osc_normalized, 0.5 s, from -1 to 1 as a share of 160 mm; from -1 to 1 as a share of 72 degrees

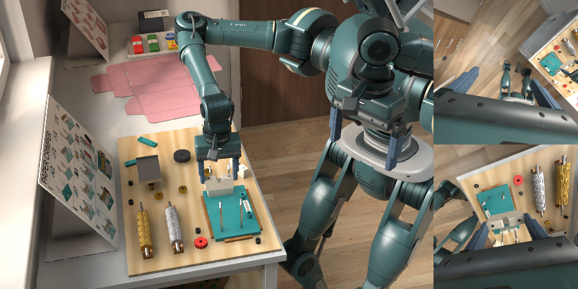R 412 -184 181, 0 -2 -100, 83 -56 1, 73. L 405 217 478, 0 0 -100, 0 -100 0, 110. Base. Camera 1103 657 1065, -51 -63 -58, -75 66 -4

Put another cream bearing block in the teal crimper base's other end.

[-0.008, 0.223, -0.050, 0.003, -0.001, 0.043, -0.13, 0.000, 0.000, 0.000, 0.000, 0.000, 0.000, -1.00, 0.000, 0.000, 0.000]
